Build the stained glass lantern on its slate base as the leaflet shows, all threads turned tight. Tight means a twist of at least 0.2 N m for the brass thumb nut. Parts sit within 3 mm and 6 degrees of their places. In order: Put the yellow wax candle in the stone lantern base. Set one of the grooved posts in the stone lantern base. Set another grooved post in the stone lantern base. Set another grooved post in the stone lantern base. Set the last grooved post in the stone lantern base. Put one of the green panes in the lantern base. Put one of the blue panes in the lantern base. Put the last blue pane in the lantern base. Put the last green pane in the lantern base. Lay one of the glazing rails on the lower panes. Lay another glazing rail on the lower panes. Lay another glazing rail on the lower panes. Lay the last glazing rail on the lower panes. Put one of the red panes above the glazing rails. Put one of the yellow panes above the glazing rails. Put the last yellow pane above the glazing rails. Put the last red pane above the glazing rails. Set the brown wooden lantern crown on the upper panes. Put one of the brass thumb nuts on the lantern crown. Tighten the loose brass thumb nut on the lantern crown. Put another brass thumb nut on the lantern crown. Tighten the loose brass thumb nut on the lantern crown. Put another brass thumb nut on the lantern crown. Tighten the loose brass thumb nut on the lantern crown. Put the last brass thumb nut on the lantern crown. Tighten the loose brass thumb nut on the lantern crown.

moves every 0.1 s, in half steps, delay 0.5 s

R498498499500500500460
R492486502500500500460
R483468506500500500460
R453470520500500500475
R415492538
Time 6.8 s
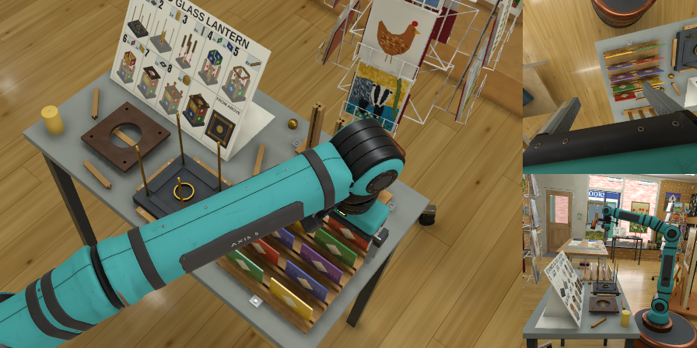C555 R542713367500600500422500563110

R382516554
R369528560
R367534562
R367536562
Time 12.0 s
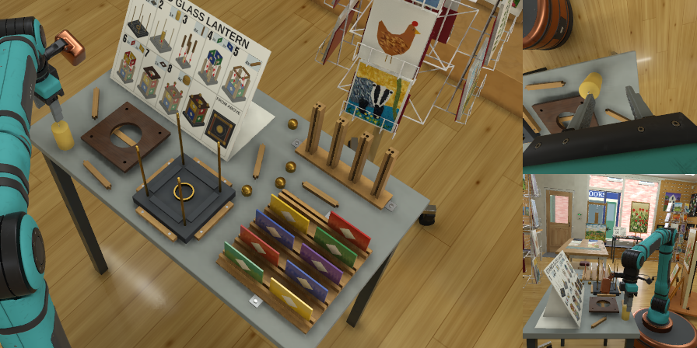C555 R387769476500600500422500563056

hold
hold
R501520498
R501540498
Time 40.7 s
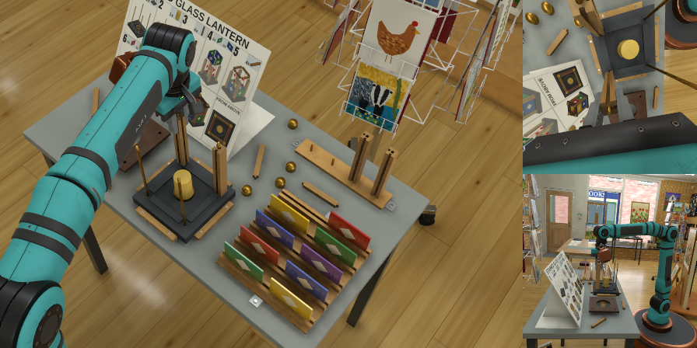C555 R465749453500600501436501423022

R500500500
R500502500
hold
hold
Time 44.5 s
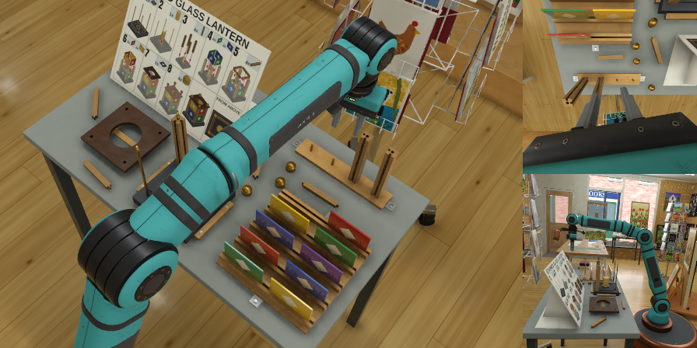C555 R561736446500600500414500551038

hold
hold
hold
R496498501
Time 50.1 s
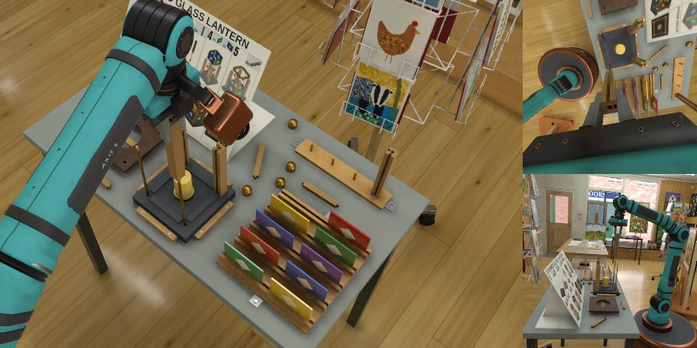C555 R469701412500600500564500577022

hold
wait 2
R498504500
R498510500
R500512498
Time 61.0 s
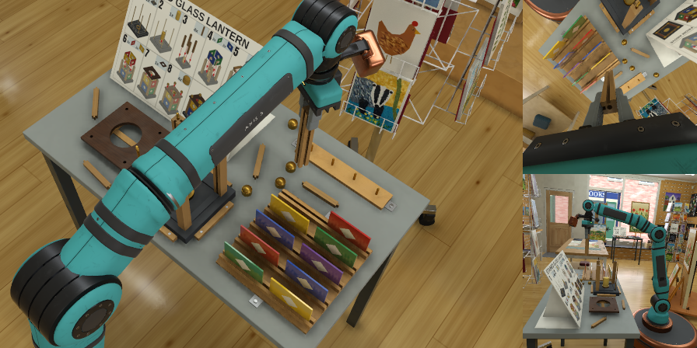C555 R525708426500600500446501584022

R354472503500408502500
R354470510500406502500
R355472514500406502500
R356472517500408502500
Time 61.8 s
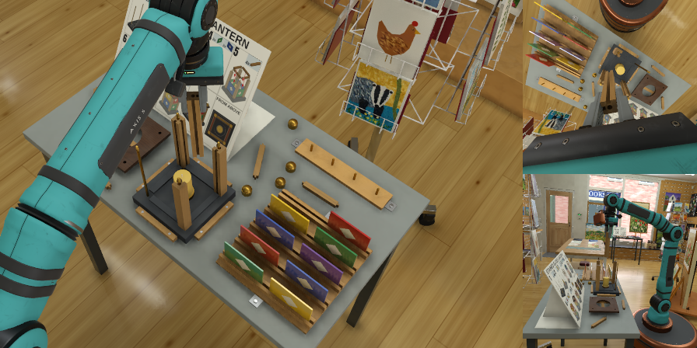C555 R471699427501600500402501479022

R484528502
R496514499500490502500
hold
R500498498
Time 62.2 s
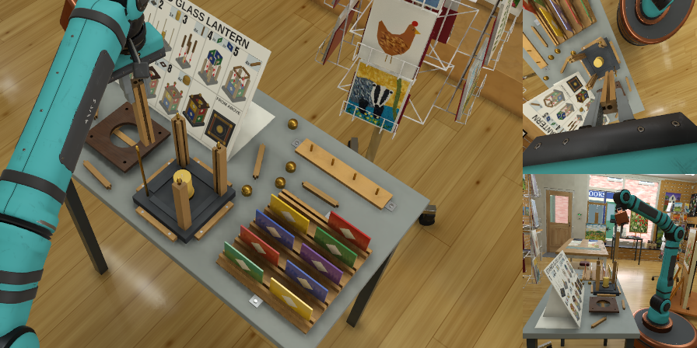C555 R448697430501600500428501431022

hold
hold
hold
R501496496
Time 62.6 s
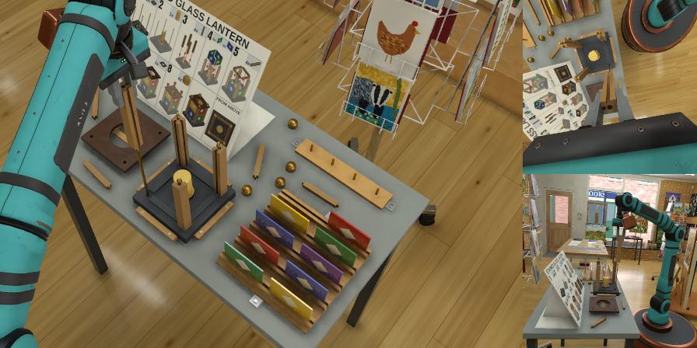C555 R446701431500600500436500423022

hold
hold
R501498496
hold
hold
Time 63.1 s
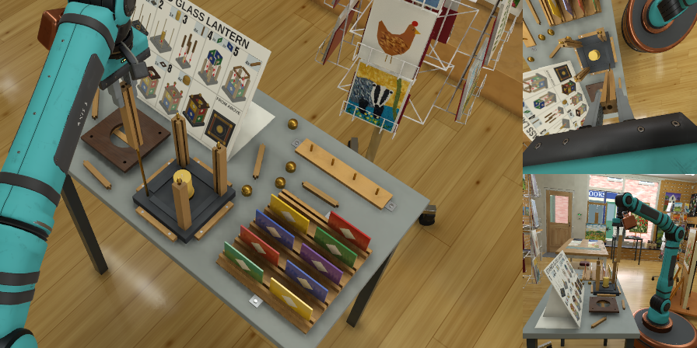C555 R446701431500600500436500423022

hold
R500504498
R500508500
R500512500
R500510498
R499510496
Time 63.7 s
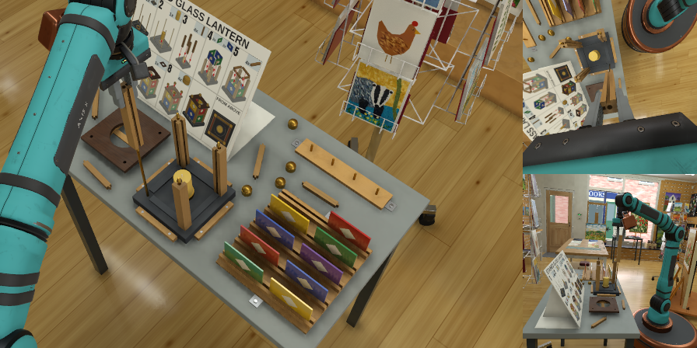C555 R447701430500600500436500423022

R499506496502500500500
R500504498
R500500498
hold
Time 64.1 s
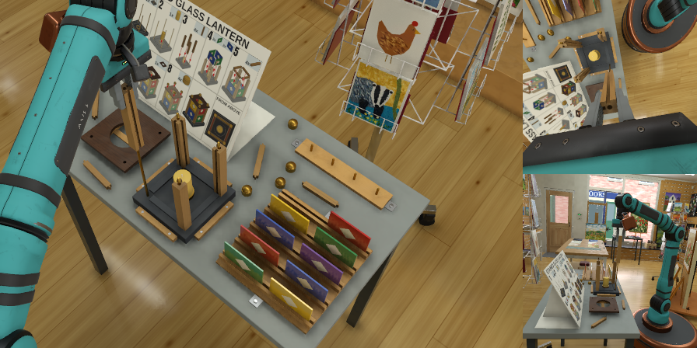C555 R447703431500600500436500423022

hold
R500516498
R500538498
R500568498
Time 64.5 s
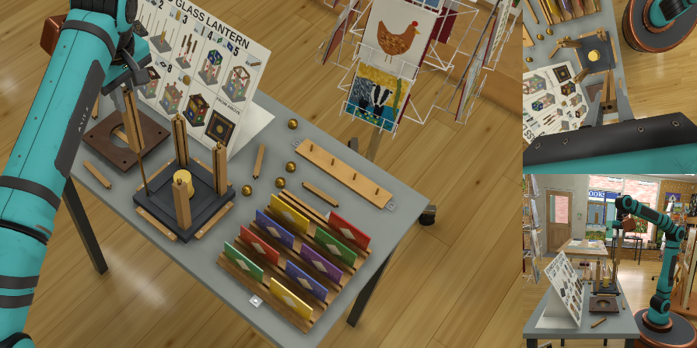C555 R447704431500600500436500423022

R499588496
R501602496
R501606496
R500606498
R500602498
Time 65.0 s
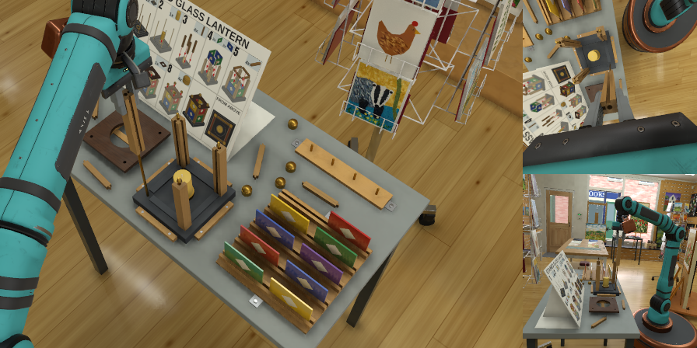C555 R446709431500600500436500423022

R500590498
R500572498
R497554497500500502500
R497542497
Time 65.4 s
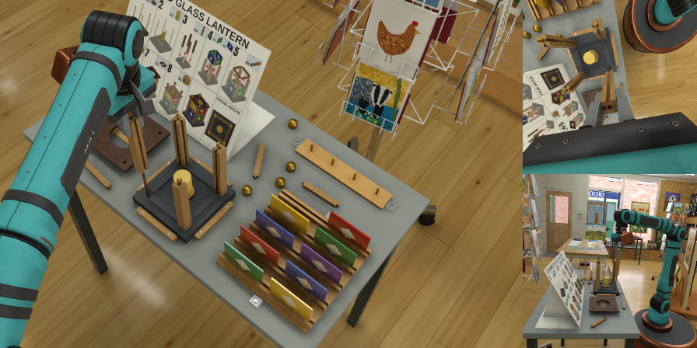C555 R447728431500600500436500423022

R500532498500500502500
R500524498
R500514498
hold
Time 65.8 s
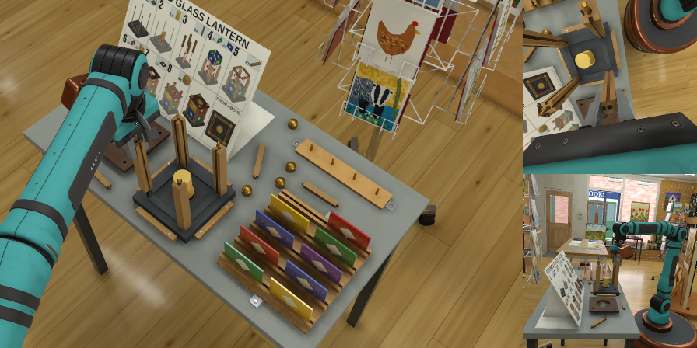C555 R447744431500600500436500423022

hold
hold
R500502498500500502512
hold
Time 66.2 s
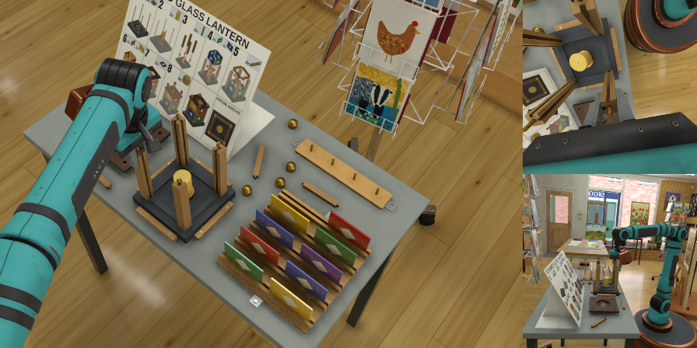C555 R446750431499600500436500423022

hold
R500498498500500500500
hold
hold
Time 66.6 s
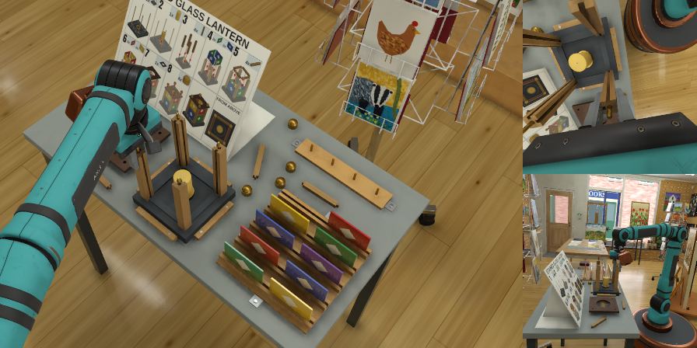C555 R446750431499600500436500423022

hold
R500476498
R500452498
R501416496
R506396492
R531394474
R558412451
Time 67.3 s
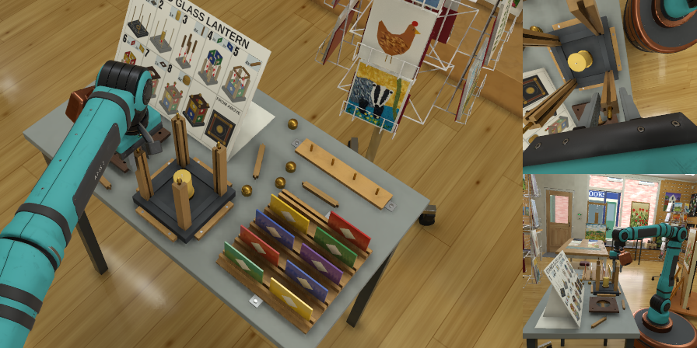C555 R446751431499600500436500423034

R585454429
R600492415500500498494
R608522411
R610532411
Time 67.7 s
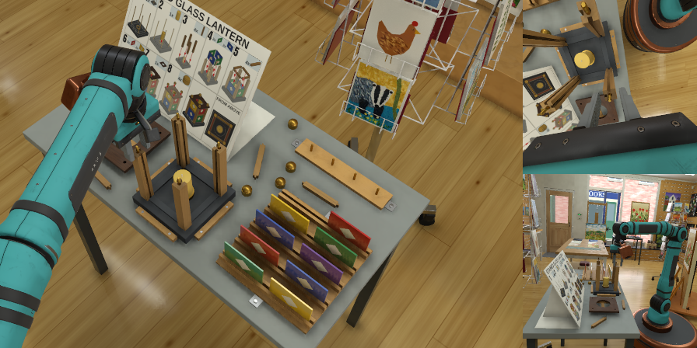C555 R447736430499600501436500423034

R608534411
R608534411
R606540412
R604550414
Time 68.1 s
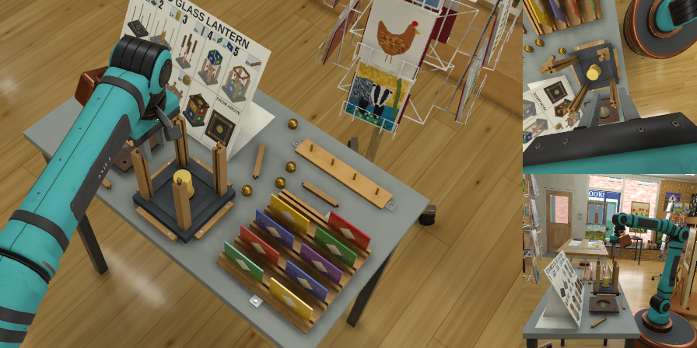C555 R462729418499600501436500423028

R594568421
R582588432
R561608448497502497500
R542616463
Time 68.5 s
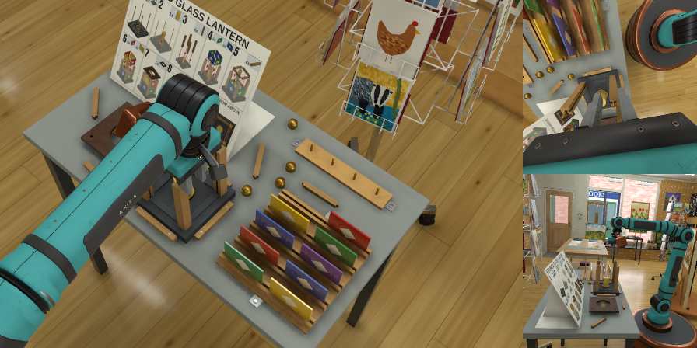C555 R482735402499600501436500423028

R521600478
R510576489
R501540496
R500518498
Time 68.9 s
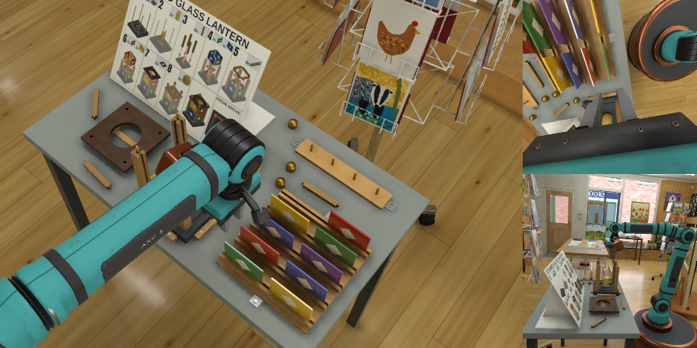C555 R499748389499600501436500423028

hold
hold
hold
hold
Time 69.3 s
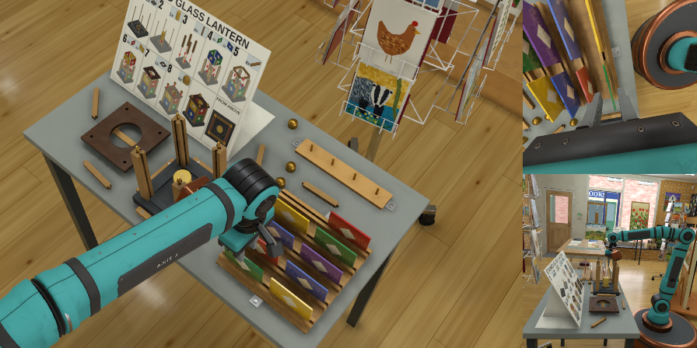C555 R503765385500600500436500423028

hold
hold
R498498500
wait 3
R498510499
R498524499
R498532499
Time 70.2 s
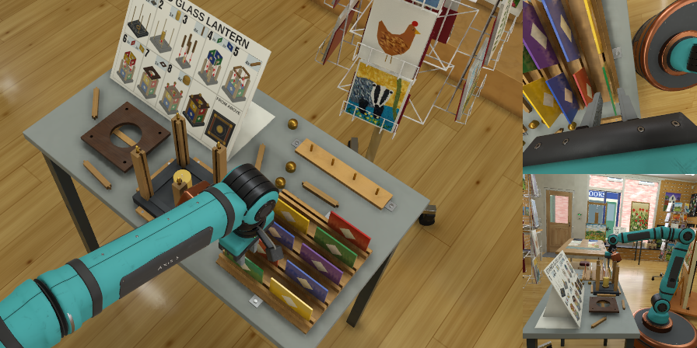C555 R503767385500600500436500423028

R498528499
hold
R498504499
hold
R500498500502500500472
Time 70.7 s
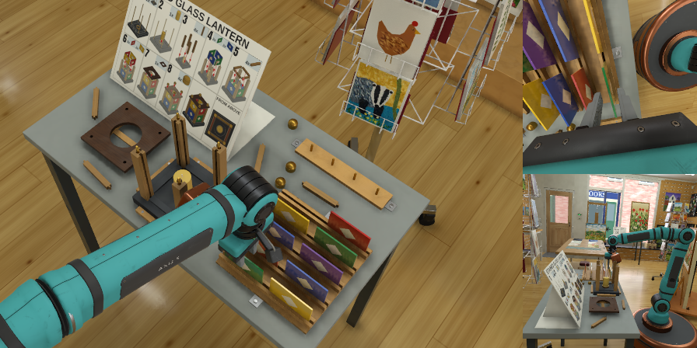C555 R503770385500600500436500423028

R500498500
hold
hold
hold
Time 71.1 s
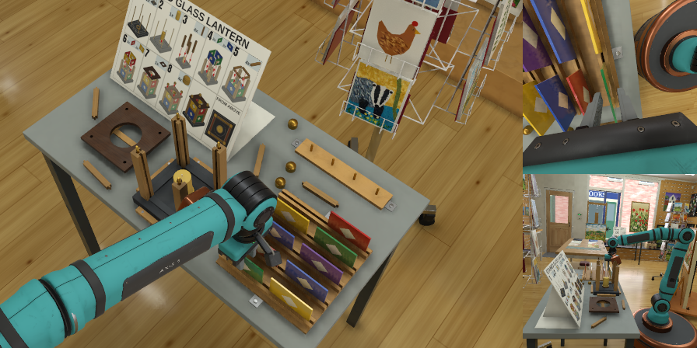C555 R503772385500600500436500423028

hold
R498478499
R498450499
R496410501500502500500
R492384508500508500500
R483368523498524500500
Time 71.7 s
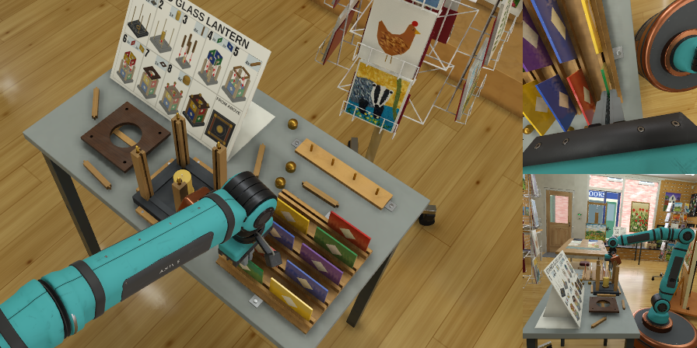C555 R503772385500600500436500423003

R471366540500542500500
R457374560500562500500
R447384575500576500500
R441392585500586500500
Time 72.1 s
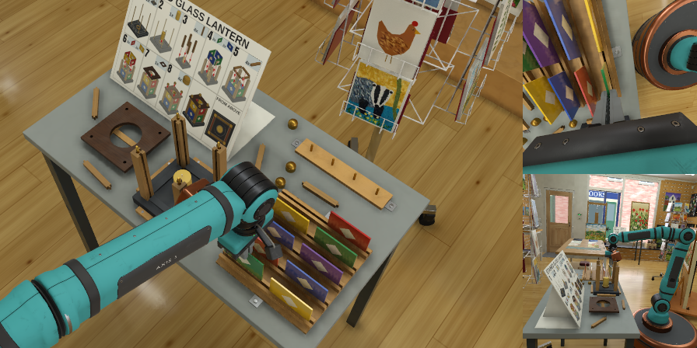C555 R503759386500600500434500424003

R439396587500588502500
R439396585502590501500
R441400585502590501500
R442424581502596500500
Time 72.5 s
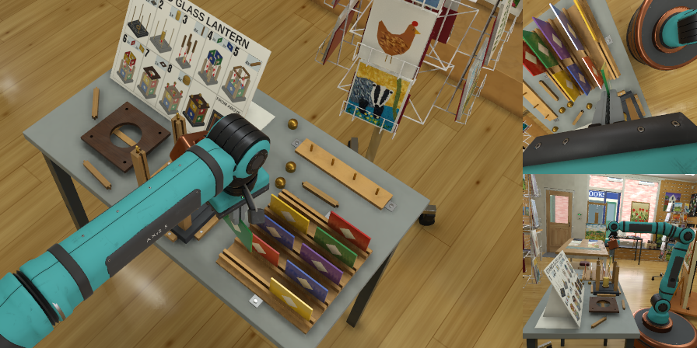C555 R496736395501600500413500451003

R448456573500600500500
R463506550500590500500
R480544528500568500500
R492562508502540500500
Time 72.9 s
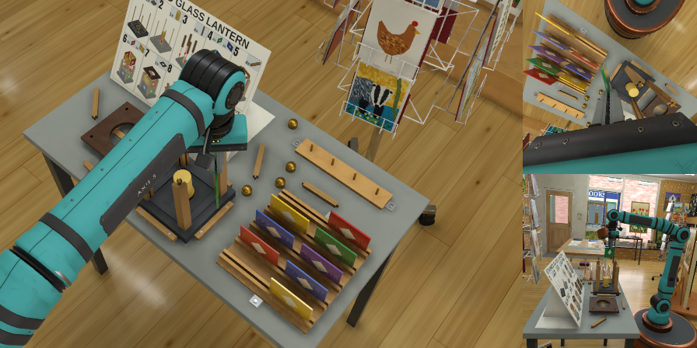C555 R485717411500600500400500506003

R496554501
R500532498
R500514498
hold
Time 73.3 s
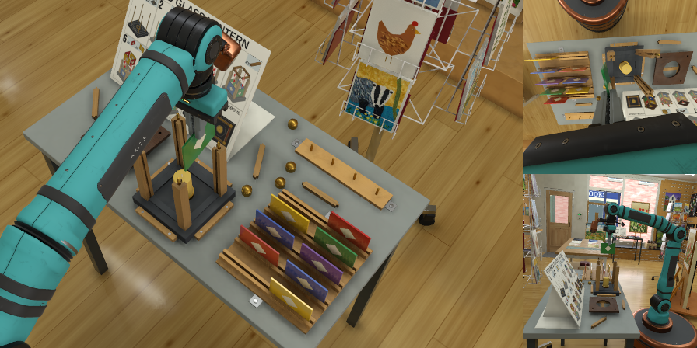C555 R478716422500600499419500558003

hold
hold
R500502498
R501508498
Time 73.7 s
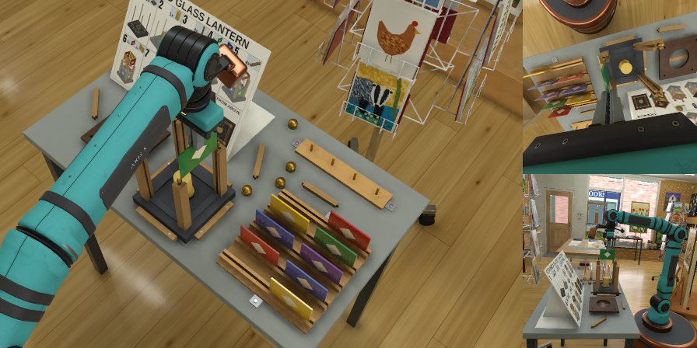C555 R478723422500600500423500564003

R501512498
R500510498
R497508497
R497506497
hold
R500500498
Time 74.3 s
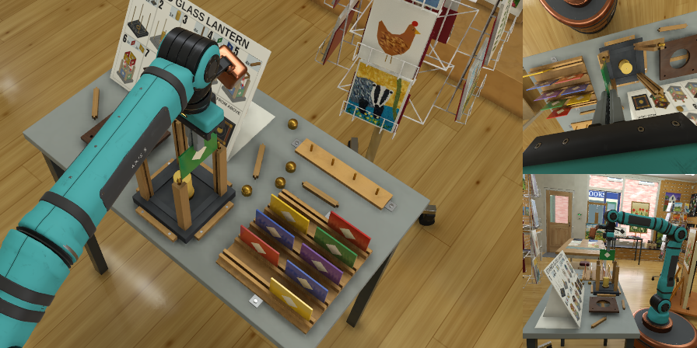C555 R478725422500600500423500564003

hold
hold
R500516498
R500536498
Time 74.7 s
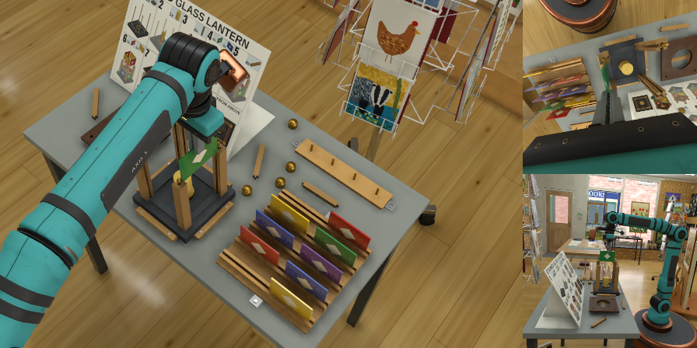C555 R478727422500600500423500564003

R500566498
R500586498
R500600498
R500604498
R500602498
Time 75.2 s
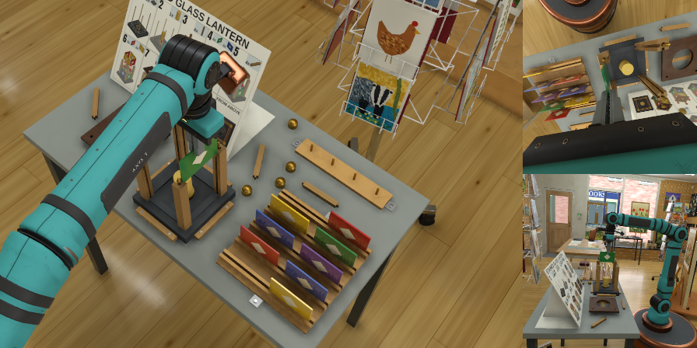C555 R478730422500600500423500564003

R500598498
R500580498
R498560499
R498538499
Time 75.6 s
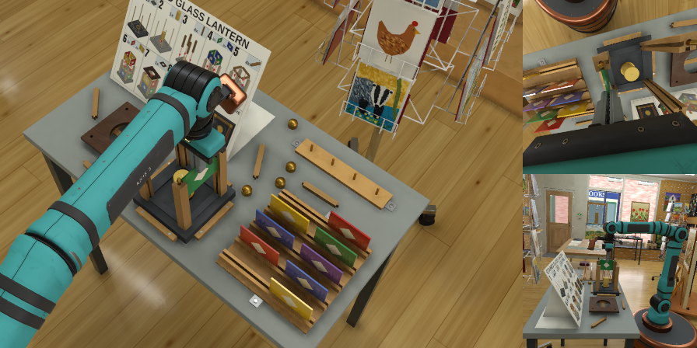C555 R478747422500600500423500564003

R500526498
R500512498
hold
hold
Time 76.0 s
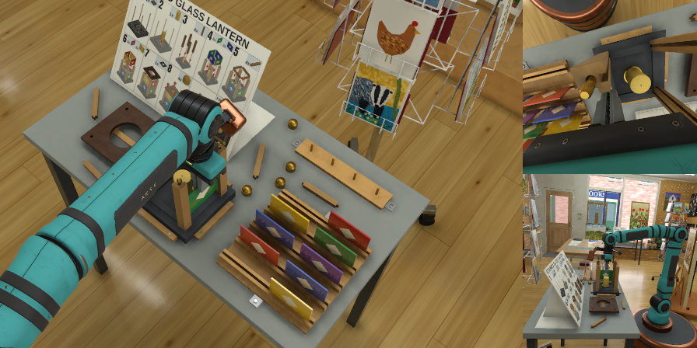C555 R478763422500600500423500564003

R500502498500500500513
hold
hold
hold
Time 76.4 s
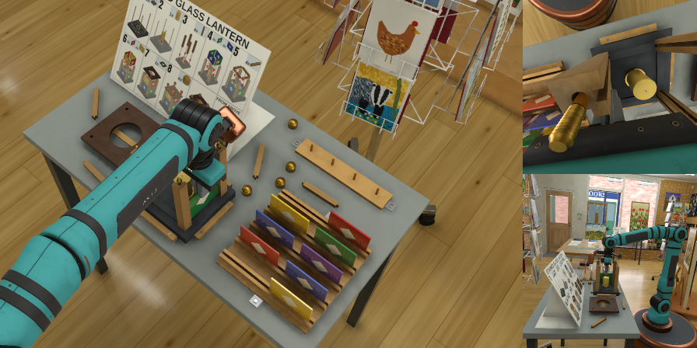C555 R478767422500600500423500564003

hold
hold
R500476498500500500512
R501450498500498500500
R520420489500484500500
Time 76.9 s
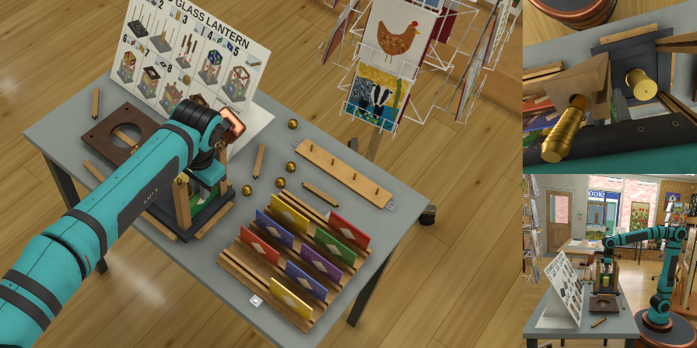C555 R478767422500600500423500564016

R544408479500468500500
R580420466500444500500
R608442454500424500500
R623464449500410500500
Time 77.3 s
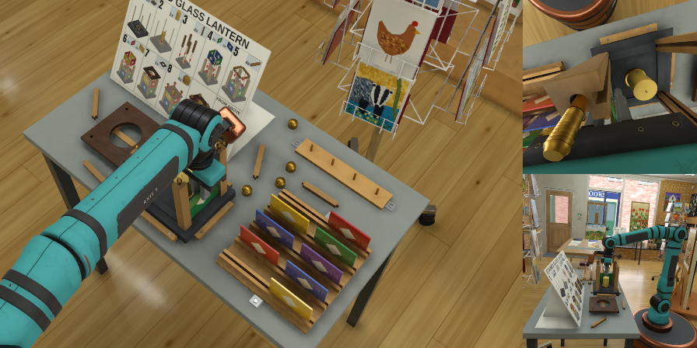C555 R478765422500600500423500564028

R625478446500404500500
R614502451500398500500
R600528456498394499500
R576562467498392499500
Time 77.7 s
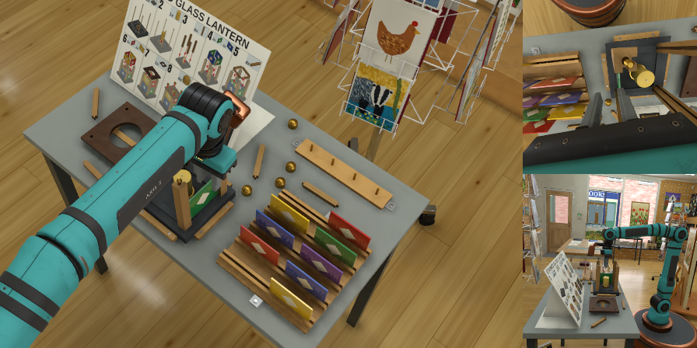C555 R488751418500600500410500544028

R556584476500396498500
R531586484500416498500
R515572492500440498500
R503544497500466498500
